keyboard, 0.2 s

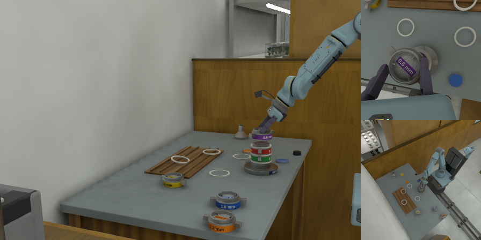R 307 330 1523, -64 77 8, 12 0 99, 63. Base. Camera 505, 0 19 98, 100 2 0

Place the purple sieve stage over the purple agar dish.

> f2 w6 x14
